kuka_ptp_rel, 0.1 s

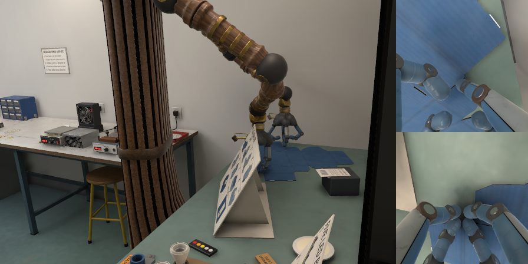R joints 17 56 -127 94 52 -80 53, 409 -42 22, -1 -30 -95, 71 67 -22, 12, tips 0 -16 179, 16 1 179, -1 16 179, -16 0 179. L joints 62 60 -122 84 62 -56 -52, 578 333 18, 0 -9 -100, 0 100 -9, 15, tips 0 0 179, 34 0 132, 0 -35 132, -34 0 132. Torso joints 596. Base. Camera 308 -1533 629, -11 96 -27, 99 10 -5

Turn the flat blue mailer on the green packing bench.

R: PTP_REL {A1 -0.20, A2 0.31, A3 -0.31, A4 0.02, A5 -0.26, A6 0.18, A7 -1.03}
R: GRIP(16.7)
R: SET_middle({middle_x 1.0, middle_y -0.3, middle_z -0.1})
L: PTP_REL {A1 1.13, A2 -0.04, A3 -0.50, A4 1.04, A5 -0.90, A6 -0.33, A7 1.90}
L: GRIP(17.3)
